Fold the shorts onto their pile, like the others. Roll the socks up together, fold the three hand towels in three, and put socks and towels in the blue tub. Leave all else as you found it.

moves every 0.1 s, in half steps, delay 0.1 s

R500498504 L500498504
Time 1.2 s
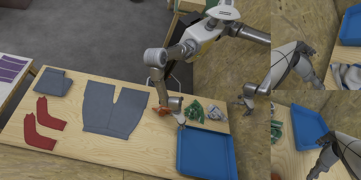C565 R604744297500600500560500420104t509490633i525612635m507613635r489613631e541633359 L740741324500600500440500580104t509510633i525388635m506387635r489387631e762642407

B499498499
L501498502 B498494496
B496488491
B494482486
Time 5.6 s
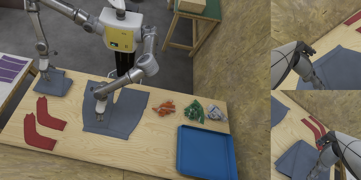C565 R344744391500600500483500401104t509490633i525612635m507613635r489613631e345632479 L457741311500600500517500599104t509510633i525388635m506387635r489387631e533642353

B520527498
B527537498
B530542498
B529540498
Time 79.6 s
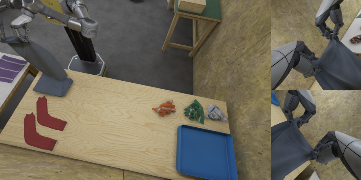C565 R303665410493591458536463414000t519554630i520567636m506557637r489553631e223676456 L337665407493591458558538572001t516463634i526446636m505446637r489449632e440652429

Rt503529481 Lt507454475
Rt503529481 Lt507454475
Rt503529481 Lt507454475
Rt503529481 Lt507454475
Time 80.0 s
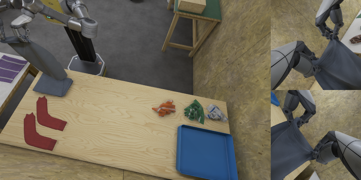C565 R303665410493591458536463414000t519554630i520567636m506557637r489553631e223676456 L337665407493591458558538572001t516463634i526446636m505446637r489449632e440652429

Rt503529481 Lt507454475
Rt503529481 Lt507454475
Rt503529481 Lt507454475
Rt503529481 Lt507454475
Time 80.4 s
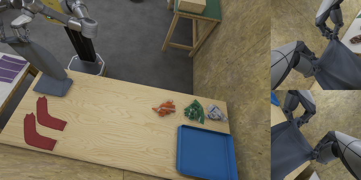C565 R303665410493591458536463414000t519554630i520567636m506557637r489553631e223676456 L337665407493591458558538572001t516463634i526446636m505446637r489449632e440652429

Rt503529481 Lt507454475
Rt503529481 Lt507454475
Rt503529481 Lt507454475
Rt503529481 Lt507454475
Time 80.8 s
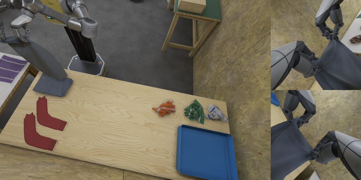C565 R303665410493591458536463414000t519554630i520567636m506557637r489553631e223676456 L337665407493591458558538572001t516463634i526446636m505446637r489449632e440652429

Rt503529481 Lt507454475 B498500500
Rt503529481 Lt507454475 B489501500
Rt503529481 Lt507454475 B475501499
Rt503529481 Lt507454475 B460502499
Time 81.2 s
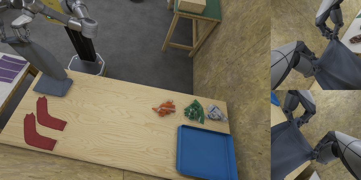C565 R303666411494591459536464414000t519554630i520567636m506557637r489553631e223676458 L337666408493591459558537572001t516463634i526446636m505446637r489449632e440652431

Rt503529481 Lt507454475 B449503499
Rt503529481 Lt507454475 B443504499
Rt503529481 Lt507454475 B442503499
Rt503529481 Lt507454475 B446503499
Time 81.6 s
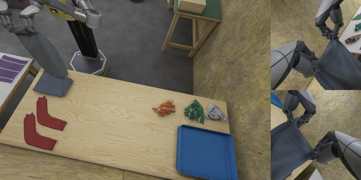C565 R308664436493591458536463414000t519554630i520567636m506557637r489553631e227676477 L342664432493590458559538572001t516463634i526446636m505446637r489449632e444652450

Rt503529481 Lt507454475 B455502499
Rt503529481 Lt507454475 B468502499
Rt503529481 Lt507454475 B484501500
Rt503529481 Lt507454475
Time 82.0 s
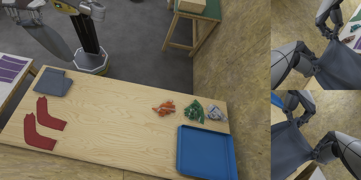C565 R311664452493591458536463414000t519554630i520567636m506557637r489553631e231676497 L345664449493590458559538571001t516463634i526446636m505446637r489449632e448653469

Rt503529481 Lt507454475
Rt503529481 Lt507454475
Rt503529481 Lt507454475
Rt503529481 Lt507454475
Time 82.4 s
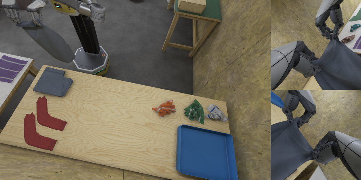C565 R311665450493591459536464414000t519554630i520567636m506557637r489553631e231676498 L345665447493591459559537572001t516463634i526446636m505446637r489449632e448652470

Rt503529481 Lt507454475
Rt503529481 Lt507454475
Rt503529481 Lt507454475
Rt503529481 Lt507454475
